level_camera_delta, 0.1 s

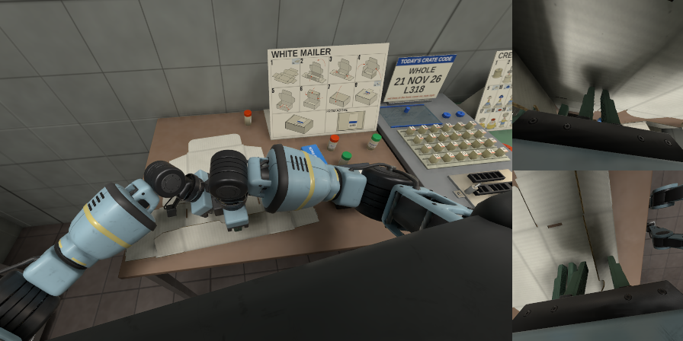R -52 518 244, -1 100 6, 23 6 -97, 37. L -82 549 311, 57 80 16, -25 -2 97, 13. Base. Head -15 52. Camera 1367, 0 79 62, 100 0 0

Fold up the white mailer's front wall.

R502500493500500500493 L501508494497501501501
